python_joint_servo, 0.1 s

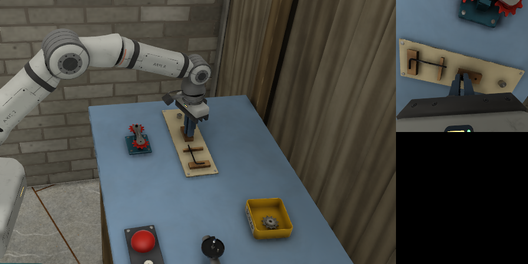R joints -22 42 70 0 68 -10, 667 245 39, 1 0 -100, -53 85 0, 7. Torso joints 358. Camera 529 -864 910, 12 78 -61, 99 -6 11
arm.servo_j([-0.382, 0.729, 1.214, 0.003, 1.191, -0.176])
arm.gripper.move(0.007)
torso.move(0.358)

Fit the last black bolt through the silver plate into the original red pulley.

arm.servo_j([-0.380, 0.694, 1.230, 0.003, 1.211, -0.294])
arm.gripper.move(0.000)
